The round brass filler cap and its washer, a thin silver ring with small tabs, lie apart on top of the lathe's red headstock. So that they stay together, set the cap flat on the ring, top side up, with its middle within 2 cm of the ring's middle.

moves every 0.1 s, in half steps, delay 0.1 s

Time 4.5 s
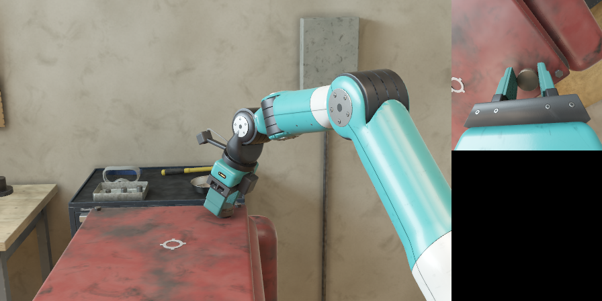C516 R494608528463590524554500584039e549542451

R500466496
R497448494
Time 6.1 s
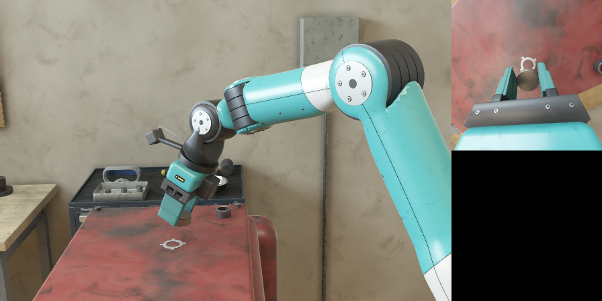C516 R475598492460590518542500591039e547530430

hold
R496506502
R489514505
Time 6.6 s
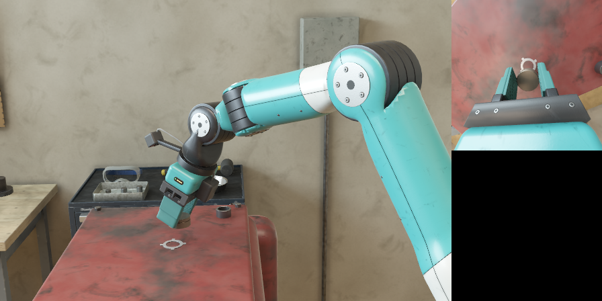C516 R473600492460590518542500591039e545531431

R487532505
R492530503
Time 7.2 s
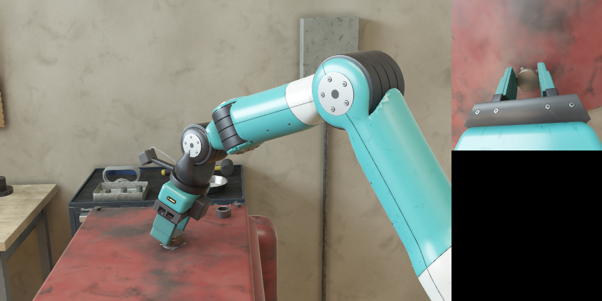C516 R470608494460590519542500591039e542534434

R500504500
hold
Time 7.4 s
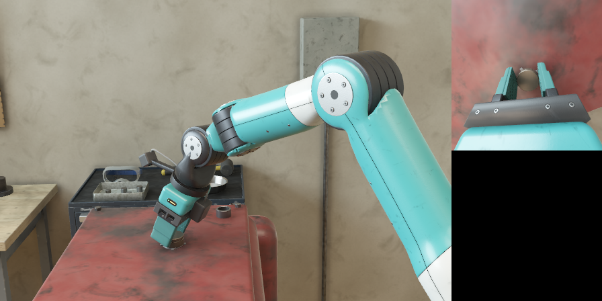C516 R470609494460590519542500591039e542534434

hold
R500502500500502500529
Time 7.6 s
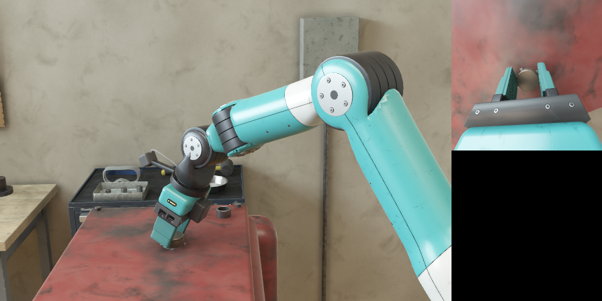C516 R470609494460590519542500591039e542534434

hold
R500500500500500500500
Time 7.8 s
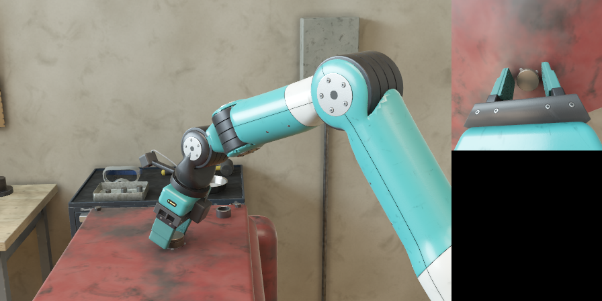C516 R470609494460590519543500590062e541534434

hold
R500492500
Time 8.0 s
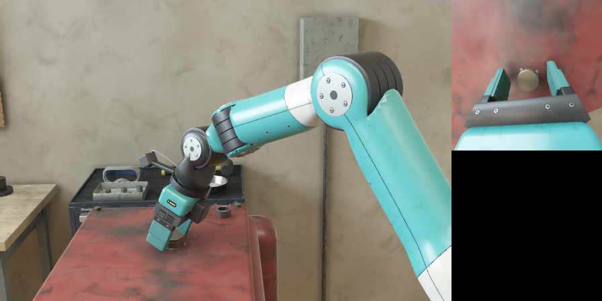C516 R470609494460590519543500590068e541534434

R500480498
R502460498
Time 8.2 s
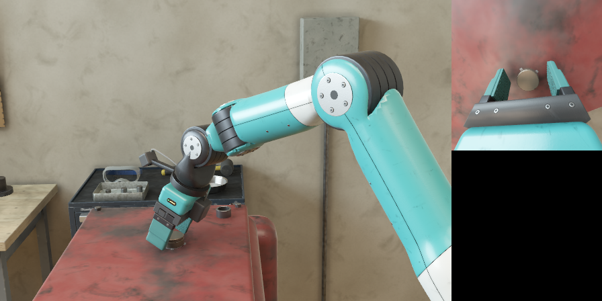C516 R470608494460590519543500590068e542534434

R504438496502498498500
R511426495502496496500
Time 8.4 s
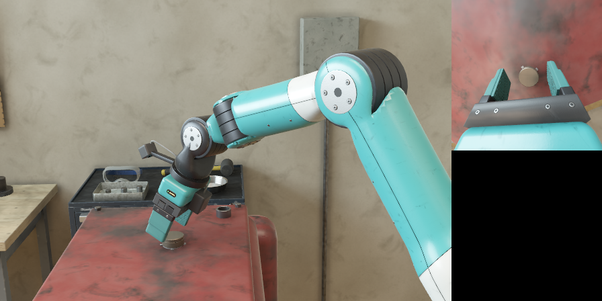C516 R471603494460590519542500591068e543533433

R513424493502494498500
R510436497500494498500
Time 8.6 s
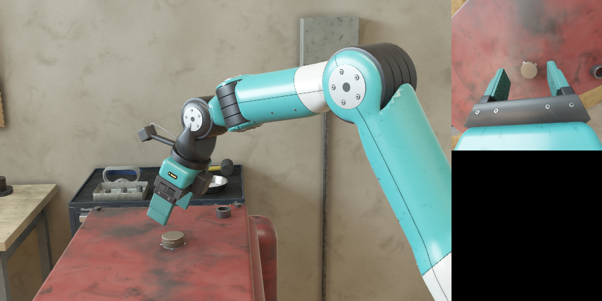C516 R472594493461590519541498591068e545531431

R508458497
R504476498500498500500
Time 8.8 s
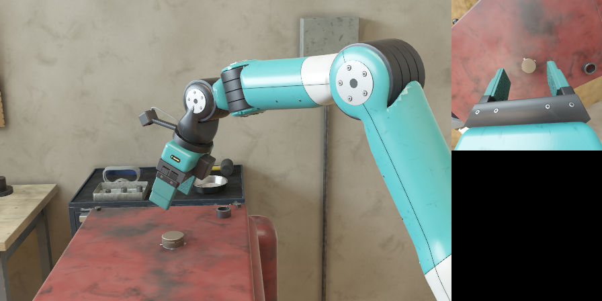C516 R473588492461590519539498592068e546530429

hold
hold
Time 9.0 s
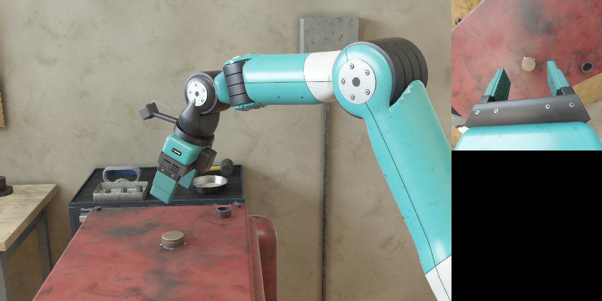C516 R473586492461590518538498592068e547529429

hold
hold
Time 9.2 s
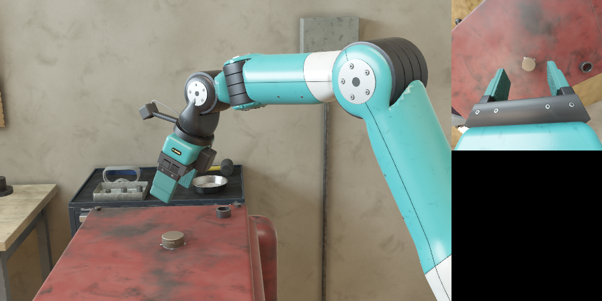C516 R473586492461590518538498592068e547529429

hold
hold
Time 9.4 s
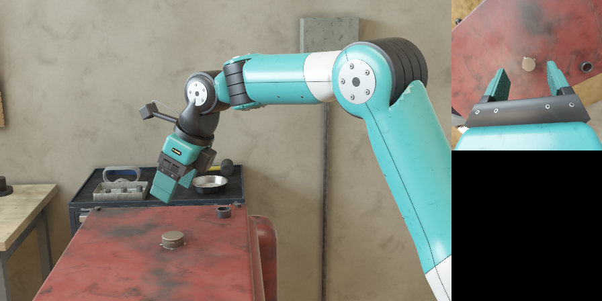C516 R473586492461590518538498592068e547529429

hold
hold
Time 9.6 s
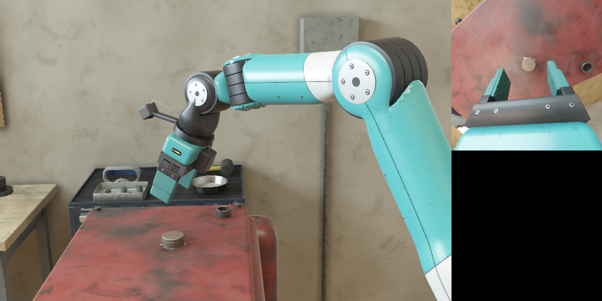C516 R473586492461590518538498592068e547529429

hold
hold
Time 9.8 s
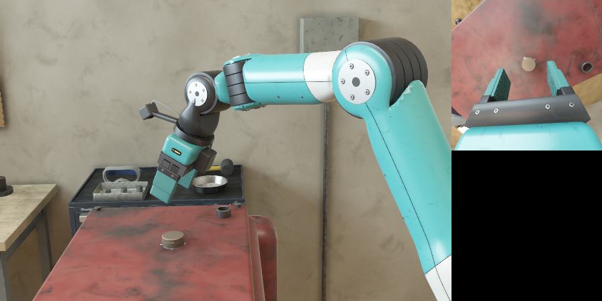C516 R473586492461590518538498592068e547529429

done
